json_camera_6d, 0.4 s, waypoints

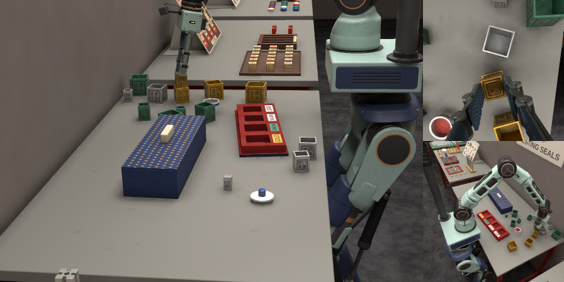R -93 -227 2042, -17 94 31, -22 -34 91, 33. Base. Camera 614, -3 -94 -35
{"arm": {"position": [-0.093, -0.227, 2.042], "rotation": [-0.961, -0.085, -0.263, -0.220, -0.341, 0.914], "gripper": 0.033}, "base": [0.000, 0.000, 0.000]}

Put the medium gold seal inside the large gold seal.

{"arm": {"position": [-0.093, -0.225, 2.042], "rotation": [-0.960, -0.085, -0.266, -0.222, -0.342, 0.913], "gripper": 0.000}, "base": [0.000, 0.000, 0.000]}
